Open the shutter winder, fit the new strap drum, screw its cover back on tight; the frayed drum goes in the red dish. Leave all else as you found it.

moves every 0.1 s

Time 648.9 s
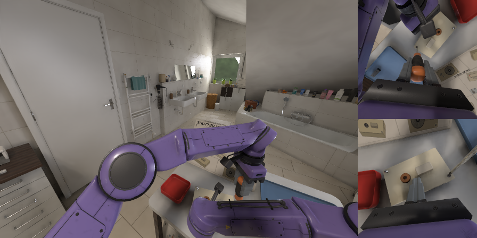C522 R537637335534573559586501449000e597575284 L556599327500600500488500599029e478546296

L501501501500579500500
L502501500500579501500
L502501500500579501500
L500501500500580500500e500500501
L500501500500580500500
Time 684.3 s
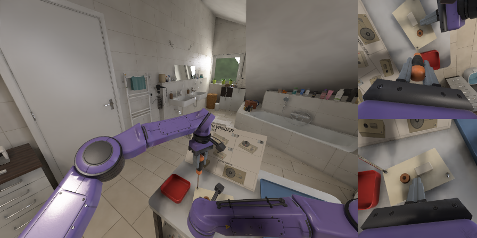C522 R537637335535573559586500449000e596572284 L524600357500600501420501440029e454552310

L501504501499422500500
L501504502499422500500
L501504502499422500500
L500504502499422499500
L501504502499422500500
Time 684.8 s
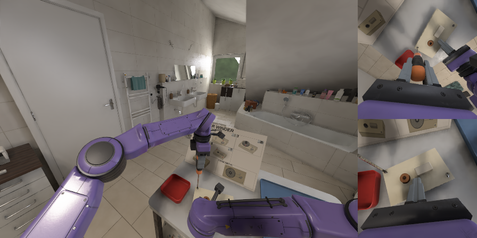C522 R537637335535573559586500449000e596572284 L524600357500600501517501401029e455553310

L500504500500422499500
L499504501499422499500
L501504500500422500500
L501504502499422500500
L501504501499421500500
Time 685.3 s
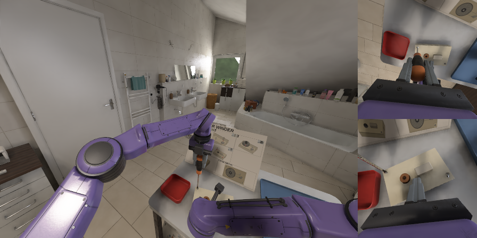C522 R537637335535573559586500449000e596572284 L524600357500600501595501469029e454553311

L500504501499421499500
L500504502499421499500
L502504502499422500500
L502504502499422500500
L502504502499422500500
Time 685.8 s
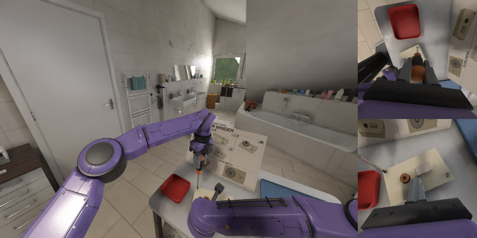C522 R537637335535573559586500449000e596572284 L524600357499600501571500570029e455554311

L500504502499422499500
L500504503499422499500e499502501
L500504502499422499500e499501501
L501504503499422500500
L501504501500422500500
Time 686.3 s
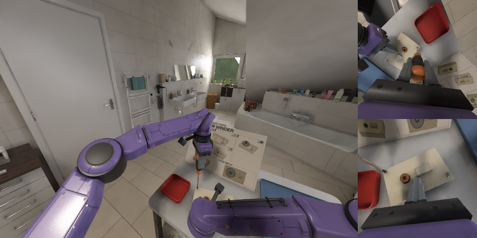C522 R537637335535573559586501449000e596572284 L524600357500600501471499596029e454554311

L501504503499425500500
L501504501500446500500
L500504502499469499500
hold
hold
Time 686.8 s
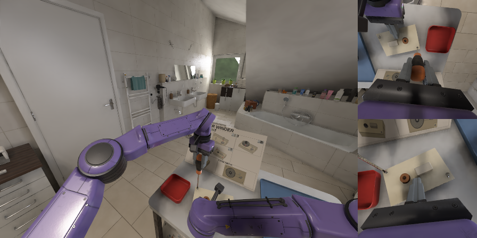C522 R537637335535573559586501449000e596572284 L524600357500600501422499563029e454555312

L500504502
hold
L501502502499503500500
L501499502499508500500
L501497502499523500500
L501497502499544500500
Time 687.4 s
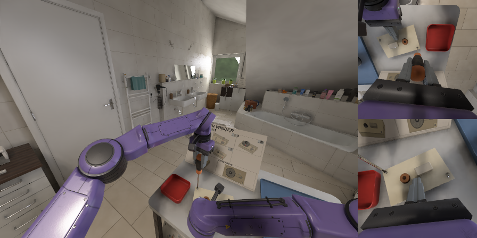C522 R537637335535573559586500449000e596572284 L524599357500600500431500573029e455555311

L501498500500564500500
L500500501500575500500
L500501501500578500500
L499501502500579500500
L500501502500574500500
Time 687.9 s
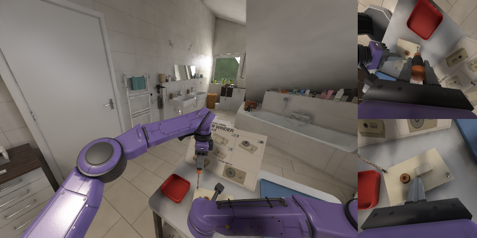C522 R537637335535573559586500449000e596572284 L524599357500600500527500596029e455554311

L500501502500564500500
L500503502500547500500
L500506502500527500500
L500507502
L500506502
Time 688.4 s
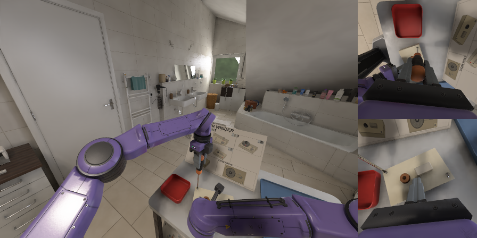C522 R537637335535573559586500449000e596572284 L524600357500600501572500570029e455554311

hold
hold
L501504502499484500500
L501504502499469500500
L501504502499455500500
L502504501500451500500
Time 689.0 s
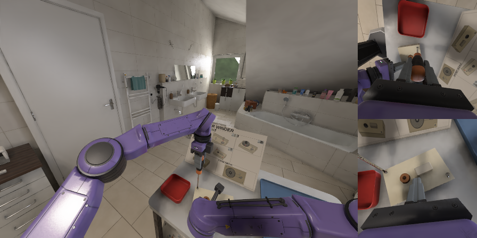C522 R537637335535573559586501449000e596572284 L524600357500600501558500582029e455554311

L502504502500449500500
L500504501500449499500
L500504503499449499500
L500504503499449499500
L500504502499449499500
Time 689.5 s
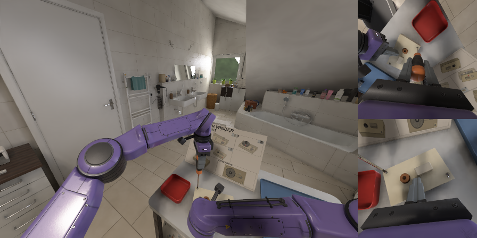C522 R537637335535573559586501449000e596572284 L524600357500600501492499600029e454555311

L501504503499448500500
L501504503499448500500
L501504503499451500500
L501504501500465500500
L499504501500480499500
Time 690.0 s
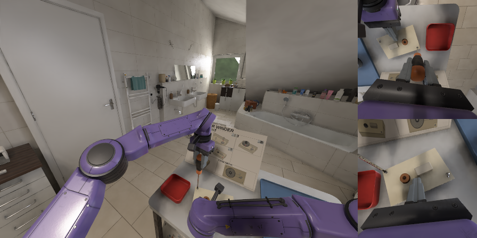C522 R537637335535573559586501449000e596572284 L524600357500600500430499571029e455555312

hold
hold
L501504502499499500500
hold
L501504502
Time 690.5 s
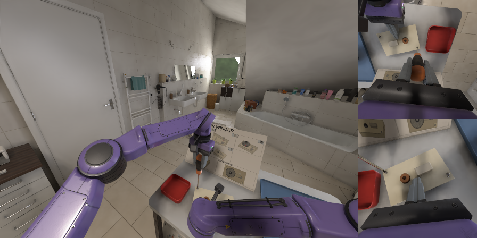C522 R537637335535573559586501449000e596572284 L524600357500600501422499563029e454555312

hold
R500505500 L500502502
R500495500499500500500 L500497502
R501486501499496500510 L498492503499506500500
R502476502498488499507 L493486502500517500500
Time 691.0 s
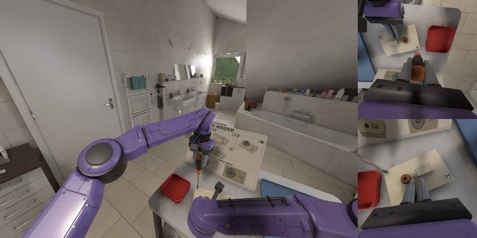C522 R537635334534574559587500450010e596571282 L524599357500600499424500565029e454555310

R503476503496477499500 L485479503500534500500
R504483504495468498506 L475474502501550500500
R505493506493462497511 L465470504501561500500
R506498507493460497500 L459470504502567501500
R506500506492459497506 L452471501505568502500
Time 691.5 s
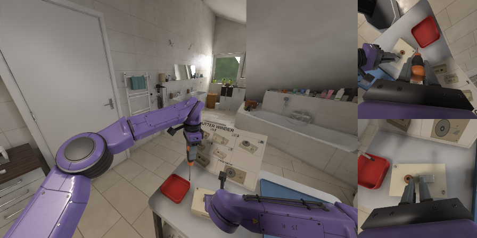C522 R539630337508578562600494494021e609571273 L512588358500600502487498599029e446549308

R506500504493458498500 L446473496509569502500
R506499503493458498506 L442476491513568503500
R506499503493458498500 L440479489515568505500
R506499503492458497506 L439483488517568508500
R507499503492458497500 L438487489518567510500
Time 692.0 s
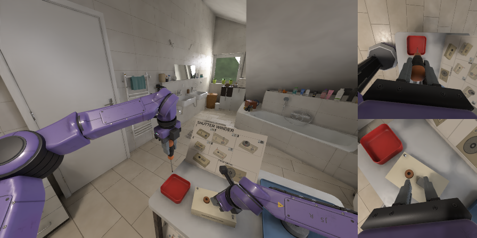C522 R541629338478585549585492551033e621575263 L489579355504598520574484565029e421544301

R508499502492458497506 L440491488519566513500
R509499502492458498500e501506500 L442494490518564515500
R508500501493460498504 L451497491516557516500
R508500500493462498500 L462499494512546515500
R507501500495468498500 L476500497508531511500
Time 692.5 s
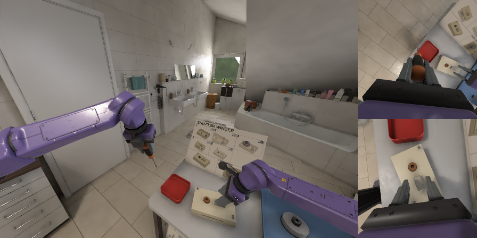C522 R545629339462590522545497589043e621576262 L468577351508593537599496489029e397549288

R506504500496476499500 L487500499504517506500
R504505500497485499500
L499500499501502501500
R501502500499497500503
R500501500500499500500
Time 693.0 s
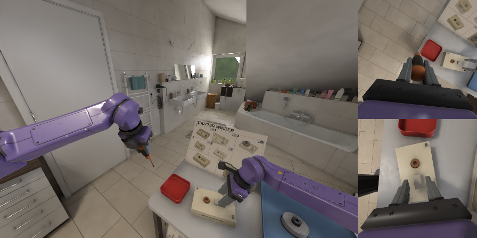C522 R546630339459591512528500596043e619576265 L466577351508592538598500479029e394550286

L500500500500500500500
R500500500
L500500500
hold
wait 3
R497508501500500500492
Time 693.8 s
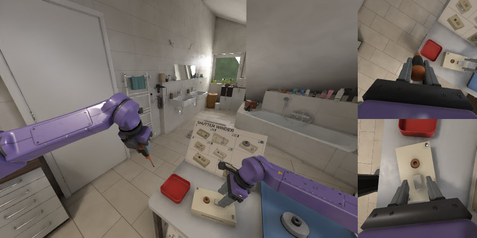C522 R546630339459591512528500596046e619577265 L466577351508592538598500479029e394550286

R494515502500500500487
R492521502
R492519502
R495514501
hold
